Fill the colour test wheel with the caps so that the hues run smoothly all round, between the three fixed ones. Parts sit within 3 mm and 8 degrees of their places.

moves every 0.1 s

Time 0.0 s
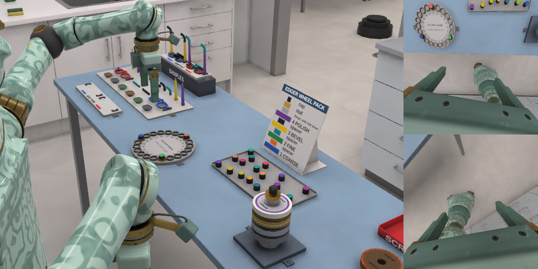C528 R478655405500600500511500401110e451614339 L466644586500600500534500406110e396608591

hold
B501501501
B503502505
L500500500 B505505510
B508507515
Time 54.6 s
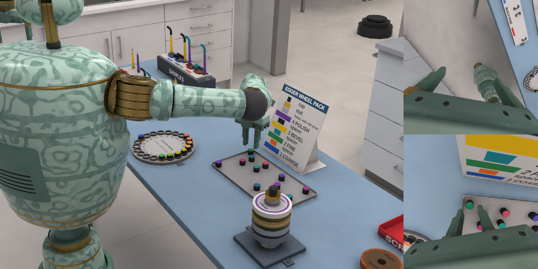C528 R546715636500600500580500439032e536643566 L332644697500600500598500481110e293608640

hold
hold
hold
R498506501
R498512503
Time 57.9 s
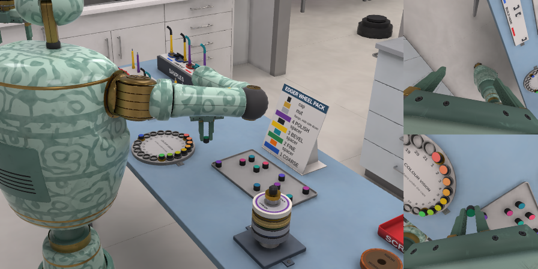C528 R505706631500600501598499520019e536642566 L332644697500600500598500481110e293608640

R463499495500480501500
R464499495500480501500
R464500495500481500500
R463502495500481500500
R463503495500480500500
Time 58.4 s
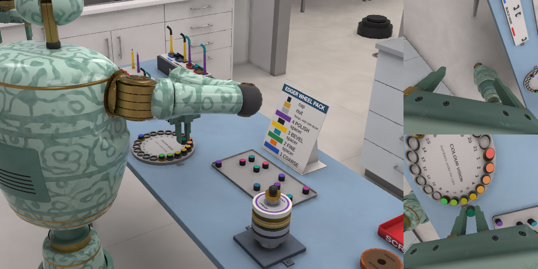C528 R485706629501600500585499553019e533644574 L332644697500600500598500481110e293608640

R464505494500480501500
R464507494500480501500
R466509495500481500500
R470510496500482500500
R475510496500483500500
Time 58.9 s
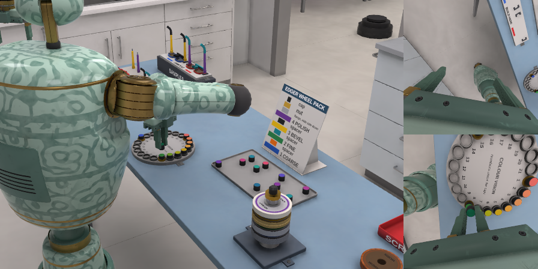C528 R467711626500600500561500579019e526649584 L332644697500600500598500481110e293608640

R482508497500487501500
R489505498500492501500
R495503499500496500500
hold
hold
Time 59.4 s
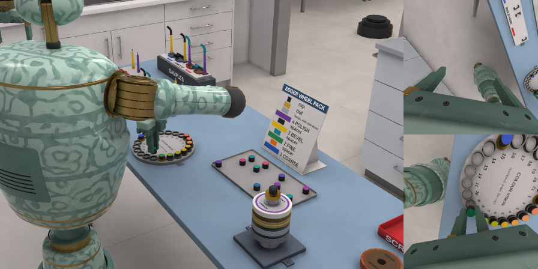C528 R462713625500600500549500587019e523651587 L332644697500600500598500481110e293608640

hold
R501504499
R501509499
R500511500
R500510500
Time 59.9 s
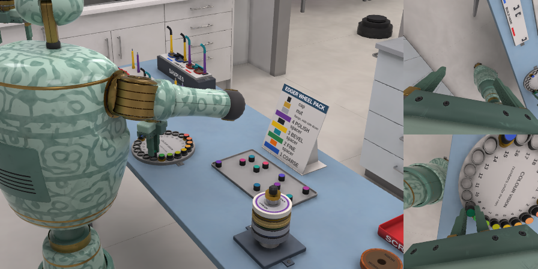C528 R462717625500600500549500587019e523653587 L332644697500600500598500481110e293608640

R500509500
R500508499
R501506499
hold
hold
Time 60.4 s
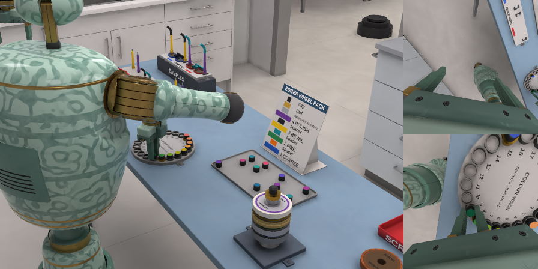C528 R462720626500600500549500587019e522655586 L332644697500600500598500481110e293608640

R501500499500500500513
hold
hold
hold
hold
hold
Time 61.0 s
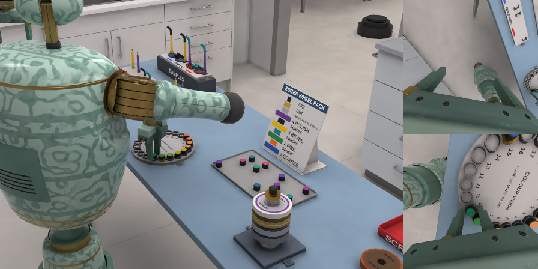C528 R462720625500600500549500587032e523655586 L332644697500600500598500481110e293608640

R500489500
R502479499
R513473497500499500500
R526474495500497500500
R541480493500496500500
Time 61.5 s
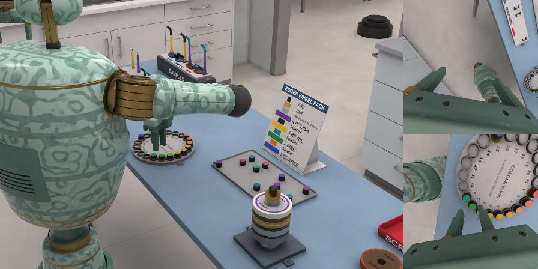C528 R469709624500600501546499589032e527648583 L332644697500600500598500481110e293608640

R551486490500495500500
R555492489500495499500
R556496489499495499500
R556499489499495500500
R556500489500495500500
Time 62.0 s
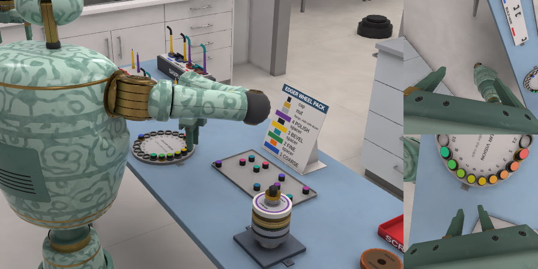C528 R498706619499600500538500592032e538643560 L332644697500600500598500481110e293608640

R556500489500495499500
R556501489500495499500
R556502489500495500500
R556503490500495500500
R555507490500495499500
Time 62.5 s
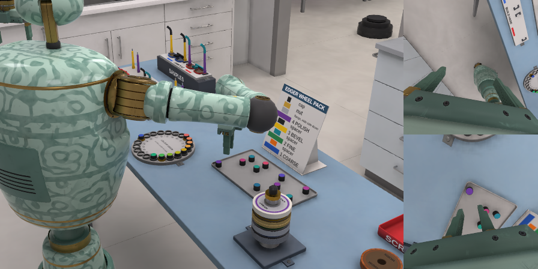C528 R528707613499600500530500595032e540640543 L332644697500600500598500481110e293608640

R553512490500495499500
R546515491500495499500
R537516493500496499500
R525514495501497499500
R515511497501498500500
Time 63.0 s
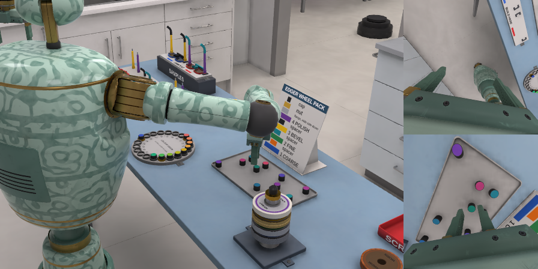C528 R547715609500600500523500597032e540641539 L332644697500600500598500481110e293608640

R507506499500498500500
hold
R500500500500500499500
hold
hold
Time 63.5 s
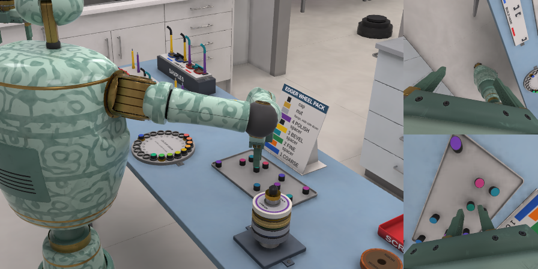C528 R549716609500600500522500597032e540641539 L332644697500600500598500481110e293608640

R499506500
R499512500
R500514499
R500511499
R500506500
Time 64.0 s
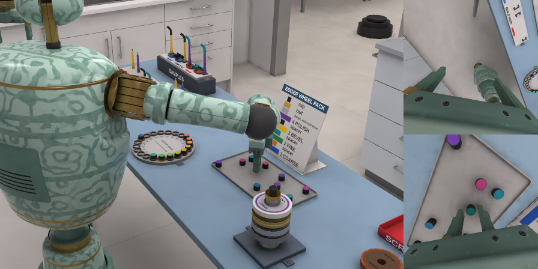C528 R548721609500600500522500598032e539643540 L332644697500600500598500481110e293608640

hold
hold
hold
R500499499500500500468
hold
hold
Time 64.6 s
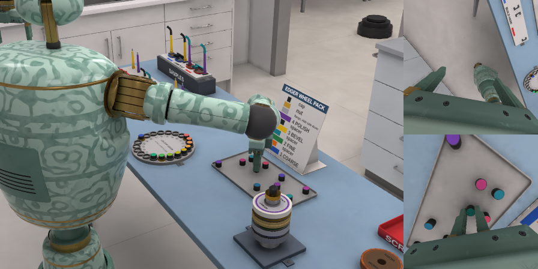C528 R548721609500600500522500598019e539643541 L332644697500600500598500481110e293608640

hold
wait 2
R500490500
R498480500
R489472502500501500500
R478472504
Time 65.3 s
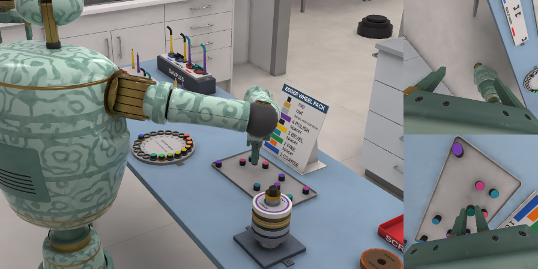C528 R545713610500600500523500597019e540641539 L332644697500600500598500481110e293608640

R464476507500502500500
R454482509
R448489511500502501500
R447495511499503501500
R447498511499503500500
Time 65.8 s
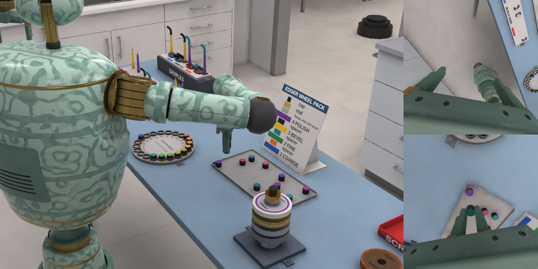C528 R521706615500600500527500596019e540641544 L332644697500600500598500481110e293608640

R447499511500503500500
R447500510
R447500510500502501500
R446500511500503501500
R446500511500503501500e489504541
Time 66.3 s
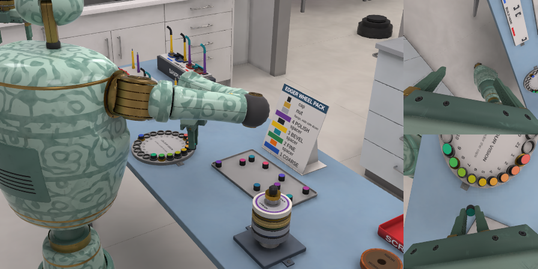C528 R493706621500600500532500595019e537645561 L332644697500600500598500481110e293608640

R447500511500503501500
R447501511500503500500
R447505510500503500500
R449509510
R456511509501502501500
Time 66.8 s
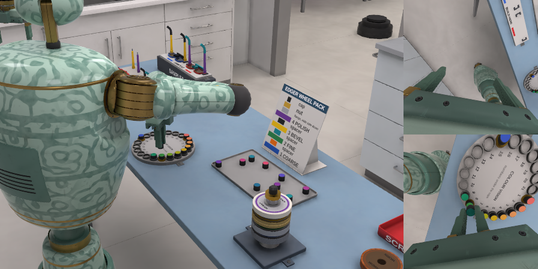C528 R466709626501600500536500593019e527648584 L332644697500600500598500481110e293608640

R463512507501502501500
R475510504500502501500
R484508503
R493504501
R498501500
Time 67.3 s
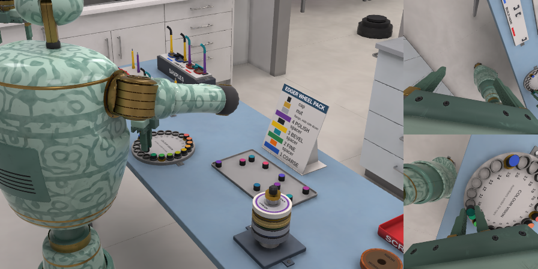C528 R456713628500600500538500593019e519652593 L332644697500600500598500481110e293608640

hold
hold
R500505500
R500510499
R499511499
R500510500
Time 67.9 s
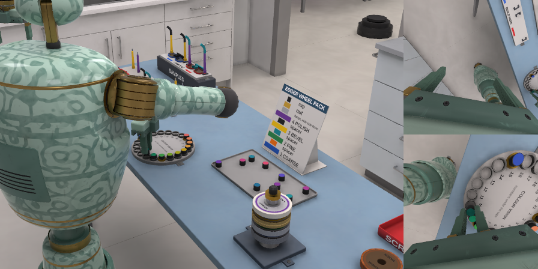C528 R456716628500600500538500593019e518654592 L332644697500600500598500481110e293608640

R500509500
R500508499
R501505499
hold
R501501500
hold
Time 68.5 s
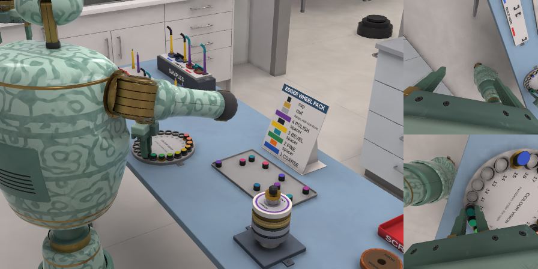C528 R456719628500600500538500593019e518656591 L332644697500600500598500481110e293608640

R501501500500501499513
hold
R500500500500500500500
hold
R500499499
hold
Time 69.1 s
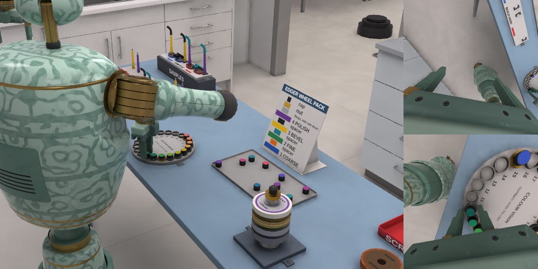C528 R456720628500600500538500592032e518656592 L332644697500600500598500481110e293608640

hold
R500500500
hold
R500498500
R500489499
R502479498
R510474494500502500500
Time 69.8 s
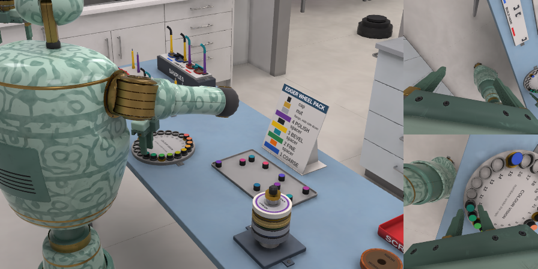C528 R457714628500600500538500592032e519653592 L332644697500600500598500481110e293608640

R521475488500504500500
R534480481500507500500e527486470
R543486477500508500500e530489458
R547492475500509500500e529491450
R548496474499509500500
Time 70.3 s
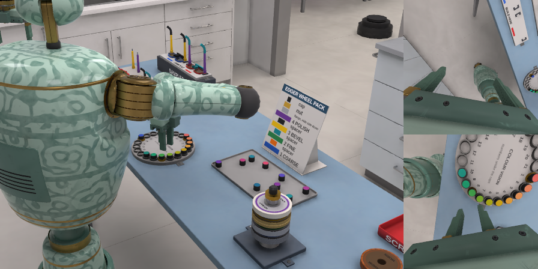C528 R476706617500600501550500586032e532646575 L332644697500600500598500481110e293608640

R548499474499509500500
R548500474499508499500
R548500474500509499500
R547500474500509500500
R548500474500509500500
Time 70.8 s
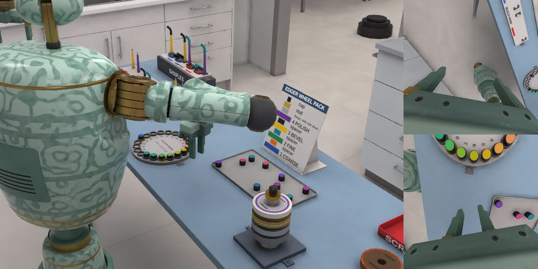C528 R501706604499600500564500577032e540640546 L332644697500600500598500481110e293608640

R548500474499508499500
R548500474499509499500
R548500474500509500500
R548499475500509500500
R548500474500509499500
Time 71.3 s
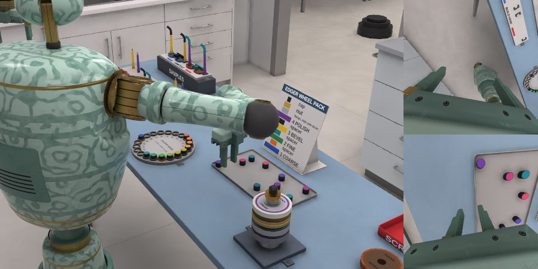C528 R527706591500600500575500566032e538633523 L332644697500600500598500481110e293608640

R547500474500509499500
R547500475500508500500
R548501475500508500500
R548504475500509499500
R547508475500509499500
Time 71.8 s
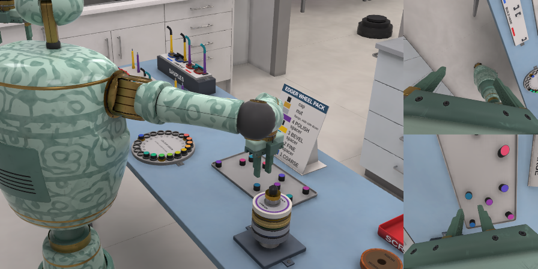C528 R552707577500600501585500553032e534628512 L332644697500600500598500481110e293608640

R545512476500509500500
R539515479500508500500
R532516483499507499500
R521514488499506499500
R512510493500504499500
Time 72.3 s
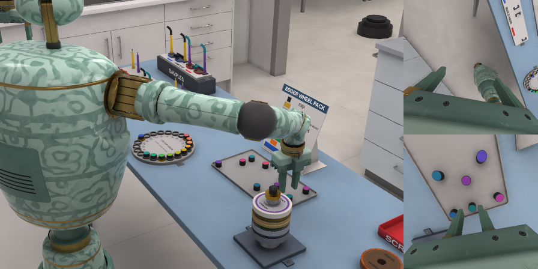C528 R569715568500600500591500542032e534628512 L333644697500600500598500481110e293608640

R506505497
R502502499
hold
hold
R499506499
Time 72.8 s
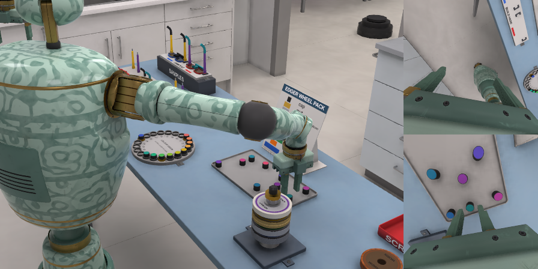C528 R570716568500600500591500542032e534629513 L332644697500600500598500481110e293608640

R498512499
R499514499
R500512500
R500507500
hold
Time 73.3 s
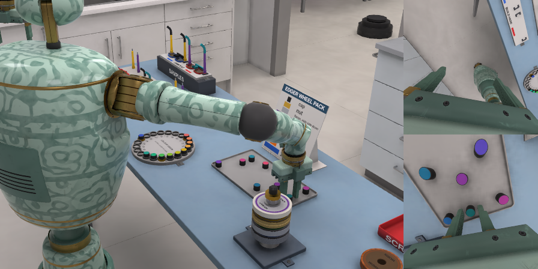C528 R569722567500600500591500542032e535630514 L332644697500600500598500481110e293608640

hold
R500499499500501500468
hold
R500500500
hold
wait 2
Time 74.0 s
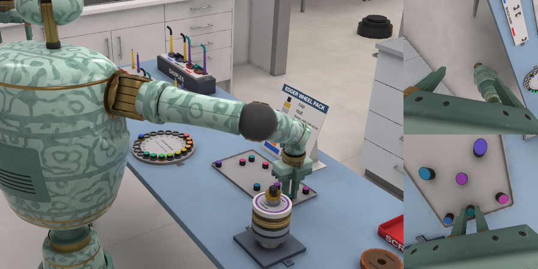C528 R569722567500600500591500541019e535630514 L332644697500600500598500481110e293608640

R499489500
R498478501
R489471505500498500500
R478471511
R466476519500497501500
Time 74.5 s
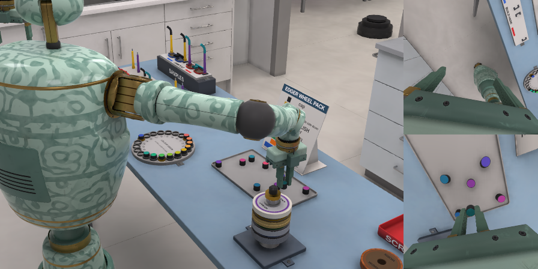C528 R563710571501600500590499543019e533627511 L332644697500600500598500481110e293608640

R457482524500496501500e500502499
R452490527500495500500
R450495527500496500500
R449498528500496501500
R449500527500495501500
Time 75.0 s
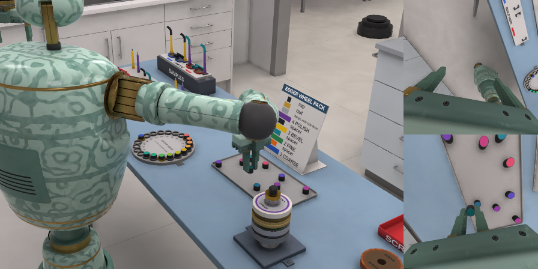C528 R538706585501600500587499550019e535629514 L332644697500600500598500481110e293608640

R450500527500495501500
R450500527500496501500e510510532
R450500528500496501500e509511537
R451499528500496500500
R450501526500496500500
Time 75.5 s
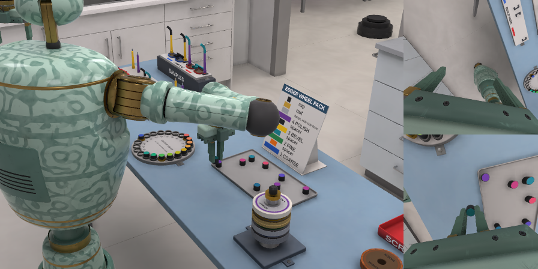C528 R512706599500600500583500556019e539636532 L332644697500600500598500481110e293608640

R450499527501496500500
R450500527500496501500
R450500527500496501500
R450500527500496500500
R450499528501495500500
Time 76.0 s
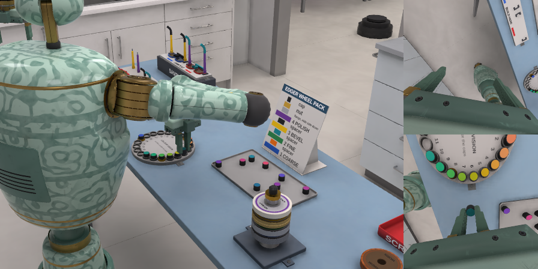C528 R485706614501600500578500562019e538644560 L332644697500600500598500481110e293608640

R450500527501495501500
R450501527500496501500
R451505527500496500500
R452509526500496500500
R458511523501496501500
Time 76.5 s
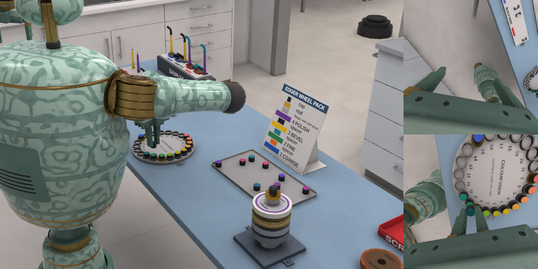C528 R460709628501600499573500568019e523648589 L332644697500600500598500481110e293608640

R465512519501496501500
R476511513
R486509507
R494505503501499501500
hold
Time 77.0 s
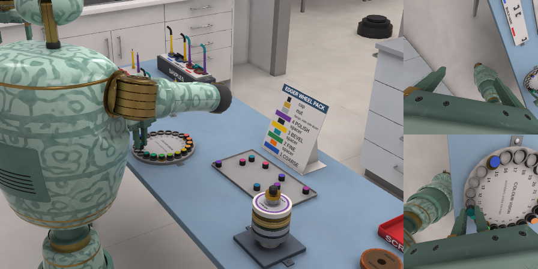C528 R451713633500600500571500571019e514653598 L332644697500600500598500481110e293608640

R500500500
hold
R500501500
R500504499
R500509499
R500511499
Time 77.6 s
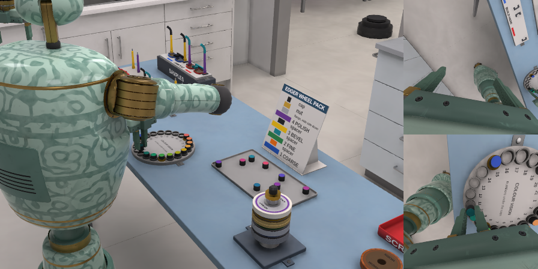C528 R451715633500600500571500571019e514654597 L332644697500600500598500481110e293608640

R500510500
R500509500
R500508499
R500506499
hold
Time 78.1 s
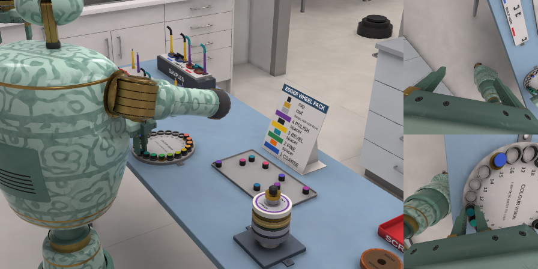C528 R450720633499600501571500571019e513657596 L332644697500600500598500481110e293608640

hold
hold
R501501499499500499513
hold
R500501499500500500500
hold
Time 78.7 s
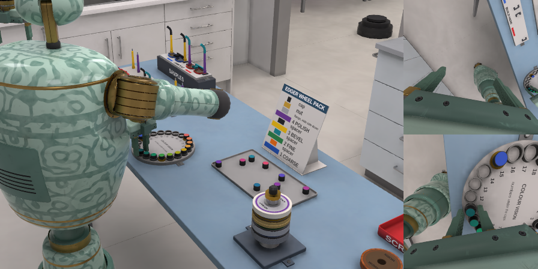C528 R450720633500600500571500571032e513657596 L332644697500600500598500481110e293608640

hold
hold
R500489500
R502478500
R513472499500503500500
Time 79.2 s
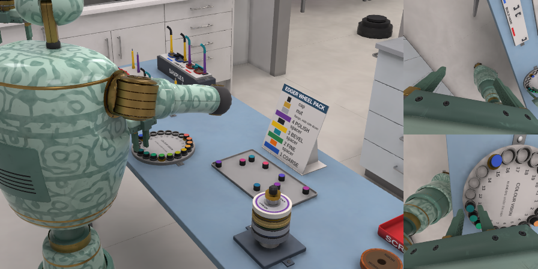C528 R451714633500600500571500571032e514654597 L332644697500600500598500481110e293608640

R525474498500507500500
R540480497500511500500
R549486496500513500500
R554492495499514500500
R555496495499515499500e525495462
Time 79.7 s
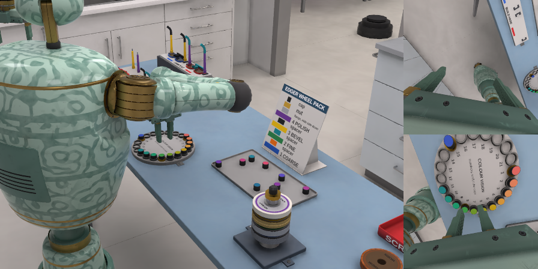C528 R474706631499600500584500554032e527645585 L332644697500600500598500481110e293608640

R556499496500515499500
R556500496500514500500
R556500496500514500500
R556500495500514499500
R556500496500514499500
